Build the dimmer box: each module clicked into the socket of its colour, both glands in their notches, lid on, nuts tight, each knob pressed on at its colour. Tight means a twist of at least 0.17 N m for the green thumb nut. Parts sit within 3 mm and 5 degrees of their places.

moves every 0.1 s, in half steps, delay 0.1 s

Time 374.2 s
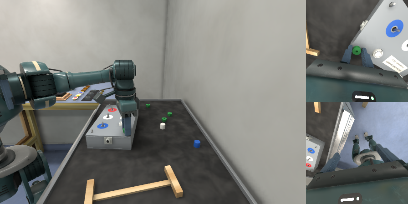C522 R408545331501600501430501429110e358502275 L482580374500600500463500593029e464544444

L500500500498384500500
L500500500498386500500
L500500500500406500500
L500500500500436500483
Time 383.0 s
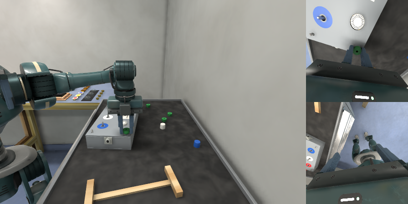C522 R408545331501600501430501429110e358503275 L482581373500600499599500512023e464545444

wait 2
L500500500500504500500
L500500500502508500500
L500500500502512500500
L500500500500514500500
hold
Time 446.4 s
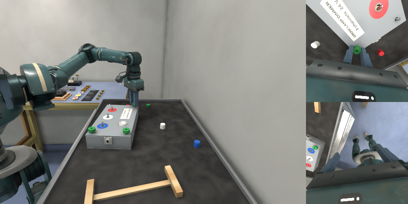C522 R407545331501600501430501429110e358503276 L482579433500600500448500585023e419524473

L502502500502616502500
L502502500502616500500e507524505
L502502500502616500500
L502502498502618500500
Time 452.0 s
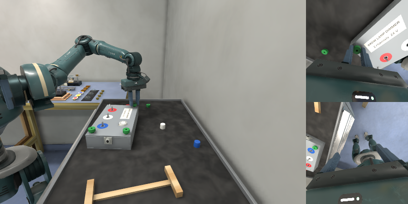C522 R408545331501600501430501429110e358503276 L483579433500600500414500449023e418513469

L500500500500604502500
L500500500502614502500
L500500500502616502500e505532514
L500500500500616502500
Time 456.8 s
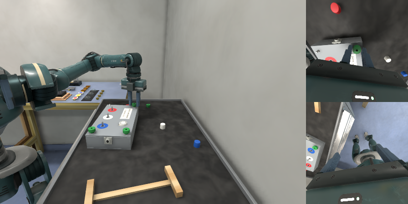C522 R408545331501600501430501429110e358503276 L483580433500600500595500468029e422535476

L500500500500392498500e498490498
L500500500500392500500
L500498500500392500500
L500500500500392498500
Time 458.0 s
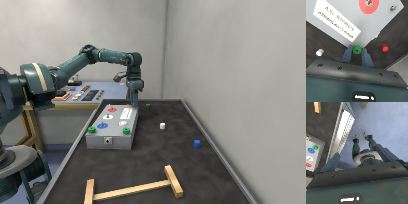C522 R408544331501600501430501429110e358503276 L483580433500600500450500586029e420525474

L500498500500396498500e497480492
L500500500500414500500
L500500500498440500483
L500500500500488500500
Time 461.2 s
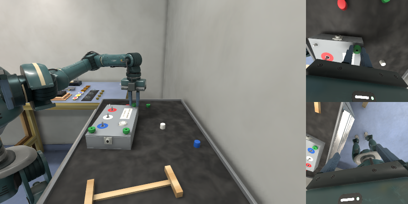C522 R408545331501600501430501429110e358503276 L483580433500600500599500483023e421534476

L500500502502522500500
hold
hold
hold
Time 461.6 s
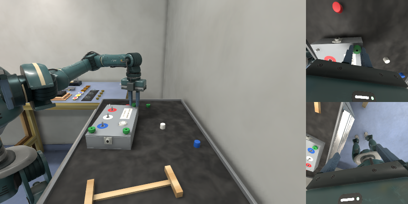C522 R408545331501600501430501429110e358503276 L483580433500600500596500473023e421535476

L500500500500504498510
L500500500500504498506
hold
L500500500
L502492500500500500500
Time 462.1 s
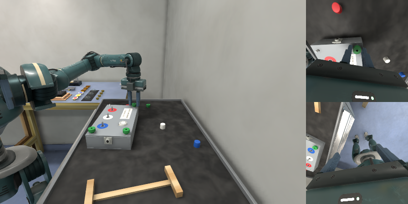C522 R408545331501600501430501429110e358503276 L483580433501600500596499471029e421535476

L502478502500496500500
L507466515500478500507
L517458537500450500500e496478496
L525462554500426500500e493468495
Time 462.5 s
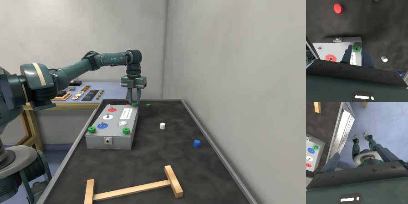C522 R408545331501600501430501429110e358503276 L483576434501600500597499477032e421534476

L530480562500412500500
L532494565500408498500
L534500567500406498500
L532500567500406498500
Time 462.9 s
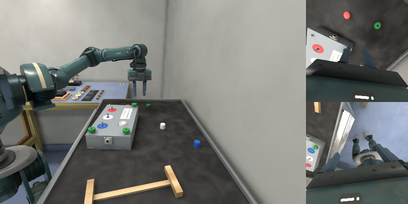C522 R408545331501600501430501429110e358503276 L489571446500600500594500535036e421529474

L532502565500406498500
L532512563500410498500e514498495
L529530558500416498500e516508497
L522540544500436500500e512508497
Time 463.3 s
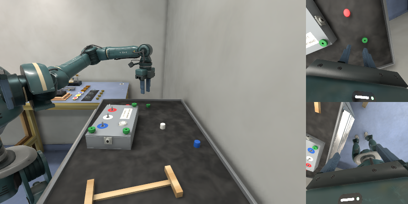C522 R408545331501600501430501429110e358503276 L495571458501600500558500582036e423526473

L512540525500466500500
L505530508
L500518500
L500508500502500500500
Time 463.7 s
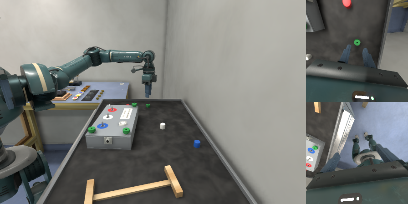C522 R408545331501600501430501429110e358503276 L499580465500600499523501597036e424528473

L500504500
hold
hold
hold
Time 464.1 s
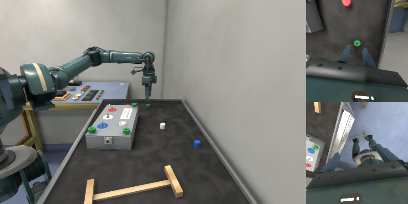C522 R408545331501600501430501429110e358503276 L499581465500600500523500597036e424528473

L502514502
L502528504
L504546504
L502556502
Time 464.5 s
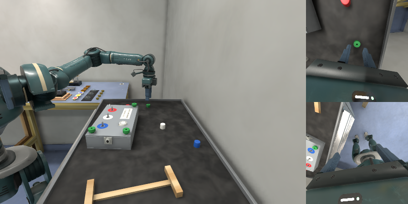C522 R408545331501600501430501429110e358503276 L500584466500600500523500597036e425529473

L500552500
L500538500
L500520500
hold
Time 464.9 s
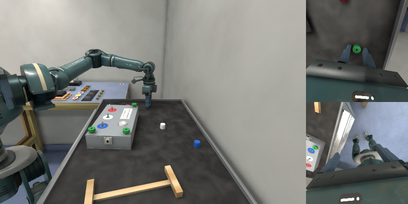C522 R408545331501600501430501429110e358503276 L500594466500600500523500597036e425530473

hold
L500498500500500500476
hold
hold
hold
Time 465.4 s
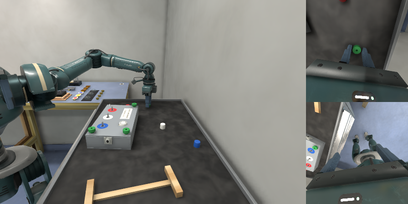C522 R408545331501600501430501429110e358503276 L500594466500600500523500597027e425530473

hold
hold
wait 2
L500486500
L500466500
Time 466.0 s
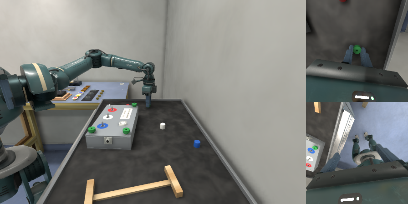C522 R408545331501600501430501429110e358503276 L500594466500600500523500597023e425530473

L500434500
L498410496500496500500e494488499
L481406486498474500500
L464418475498446498500
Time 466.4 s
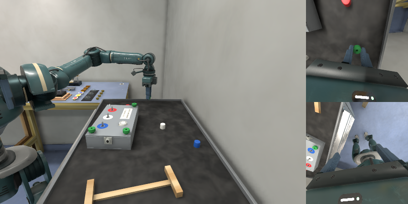C522 R408544331501600501430501429110e358503276 L500580465501600500521500598023e425528473

L449446464500424498500
L440474457500412500500
L436492454498406500500
L436496454496406498500e444470499
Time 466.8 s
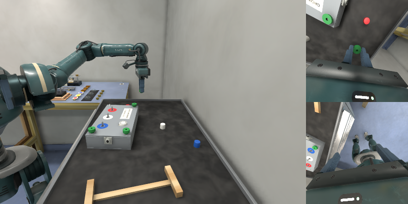C522 R407545331501600501430501429110e358503276 L488570458501600501466499594023e416521473

L434496454496406498500e446482501
L436496454496404500500e455510510
L436496454498404500500e461528515
L436496456498404500500e463530515
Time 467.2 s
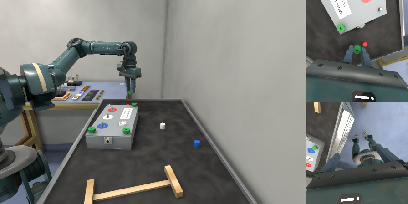C522 R407545331501600501430501429110e358503276 L475569448501600500414501552023e405518474

L436494456498404500500e467528513
L436494454498406500500e469530513
L438494453498406500500e472520506
L442494457498410500500e474510502
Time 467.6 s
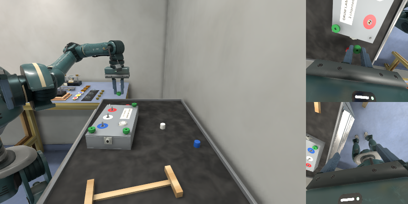C522 R408545331501600501430501429110e358503276 L461568439501600500401501487023e397524476

L453496466498430500500e476500498
L468498477498452500500e480492496
L485502489498474500500
L496508496
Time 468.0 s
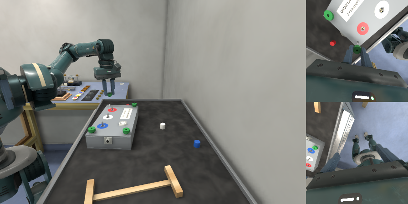C522 R407544331501600501430501429110e358503276 L452567433501600500417501445023e392524476

L500510500
L502506500
L500504500
hold
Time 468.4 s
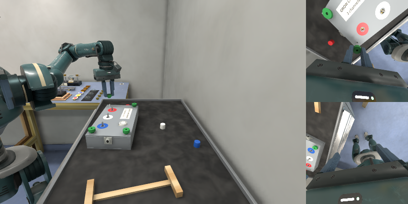C522 R408545331501600501430501429110e358503276 L452569433501600500418500443023e391524476

hold
hold
L500510502
L500528502
L500540502
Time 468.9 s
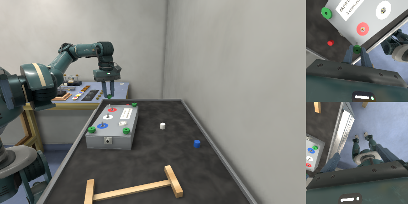C522 R408545331501600501430501429110e358503276 L452571433500600500418500443023e391524476

L500540502
L500532502
L498524500
L500516500
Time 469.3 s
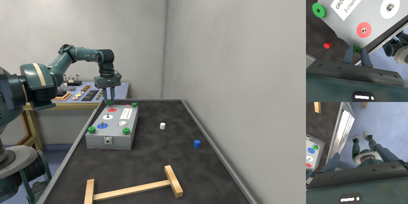C522 R408545331501600501430501429110e358503276 L452578433501600500418500443023e390526477

L500512500
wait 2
L500508500
L500506500
hold
